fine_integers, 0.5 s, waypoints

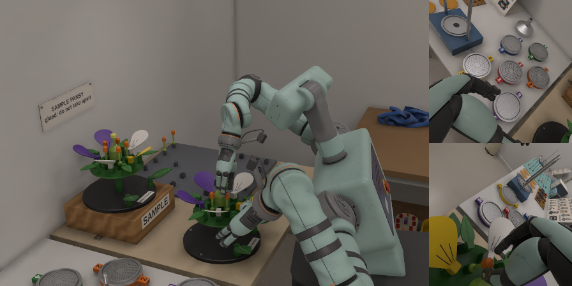R 411 59 943, 1 -7 -100, 21 98 -6, 14, tips 13 21 104, 13 58 105, 6 36 62. L 330 353 1038, 36 -80 -48, -52 -60 62, 81, tips 13 10 103, 18 -89 104, 3 -89 105. Base. Camera 119 1372 1680, 22 -89 -41, -97 -23 -3
41144,5851,94278,3243,31038,-1013,1365,1289,2068,10408,1326,5768,10518,564,3620,6246,32972,35290,103771,21152,-4003,7316,8060,1270,1030,10332,1783,-8901,10427,340,-8950,10525,0,0,0

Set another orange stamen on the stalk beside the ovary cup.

46365,-1903,99923,7391,30478,-943,1424,1283,2046,10409,1234,5815,10566,563,3676,6187,32940,35256,103793,21160,-4007,7314,8060,1269,1029,10332,1783,-8901,10427,339,-8950,10525,-1,4,2
